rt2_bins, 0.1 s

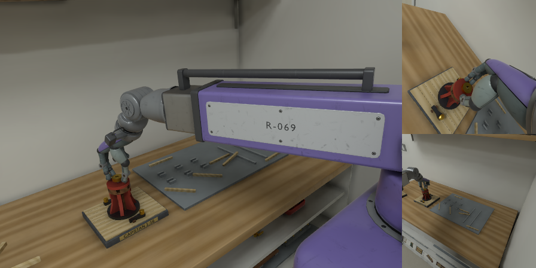R 650 237 131, -1 -1 -100, 93 37 -1, 35, tips 15 22 122, 24 72 123, 6 72 123, -9 31 78, -18 32 70. Base. Camera -27 439 498, 76 -54 -37, -60 -79 -7

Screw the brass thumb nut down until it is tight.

0 128 128 128 127 128 168 158 128 128 128 128 128 128 128 128 128 128 128 128 128 128 128 128 128 128
